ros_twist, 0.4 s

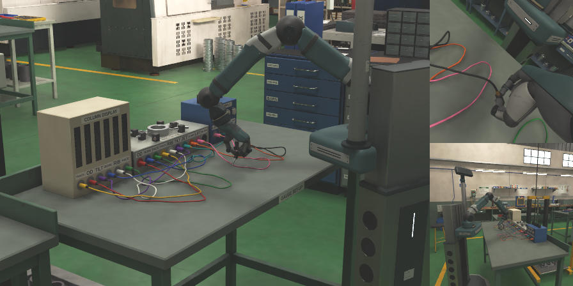R 377 306 53, 19 -8 -98, -84 -53 -12, 2, tips 19 33 108, 19 56 109, 7 45 62. Base. Camera -1464 1603 767, 80 -52 -28, -55 -84 0

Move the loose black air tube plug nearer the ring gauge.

twist: {linear: {x: -0.039, y: 0.054, z: -0.073}, angular: {x: -0.03, y: 0.09, z: 0.19}}
gripper: {position: 0.000}
thumb: {thumb_x: -0.012, thumb_y: -0.034, thumb_z: 0.025}
index: {index_x: -0.008, index_y: 0.025, index_z: 0.030}
middle: {middle_x: 0.000, middle_y: 0.002, middle_z: -0.002}
cmd_vel: {linear: {x: 0.000, y: 0.000}, angular: {z: 0.000}}
